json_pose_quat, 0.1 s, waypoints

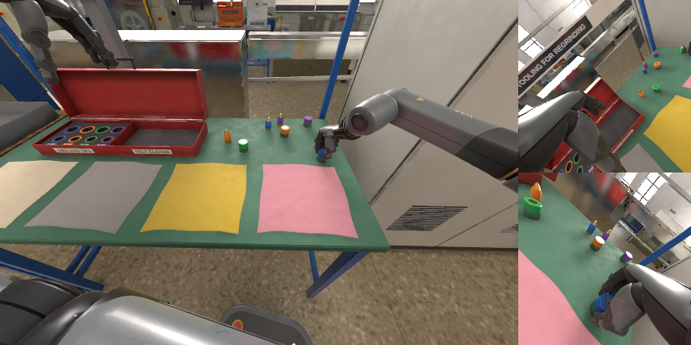R 639 -80 30, 0 0 -100, 92 39 0, 28, tips 17 24 123, 25 67 124, 6 69 124, -13 40 62. L 412 445 322, 0 0 -100, -100 0 0, 96, tips 17 13 122, 29 -106 123, 6 -107 125, -18 -107 121. Base. Head 14 46. Camera 128 20 417, 68 17 -72, 25 -97 0
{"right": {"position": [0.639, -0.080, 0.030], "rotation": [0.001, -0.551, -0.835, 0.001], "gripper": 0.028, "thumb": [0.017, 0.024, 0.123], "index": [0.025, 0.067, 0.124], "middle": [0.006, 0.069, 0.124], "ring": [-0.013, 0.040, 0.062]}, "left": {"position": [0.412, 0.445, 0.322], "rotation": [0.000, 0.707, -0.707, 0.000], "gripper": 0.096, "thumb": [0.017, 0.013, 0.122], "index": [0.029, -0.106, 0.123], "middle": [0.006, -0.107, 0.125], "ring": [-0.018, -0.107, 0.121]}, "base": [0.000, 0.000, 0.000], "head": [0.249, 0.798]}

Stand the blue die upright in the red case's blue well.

{"right": {"position": [0.639, -0.080, 0.034], "gripper": 0.013, "thumb": [0.018, 0.039, 0.120], "index": [0.024, 0.059, 0.123], "middle": [0.006, 0.060, 0.122], "ring": [-0.013, 0.041, 0.057]}, "head": [0.256, 0.794]}
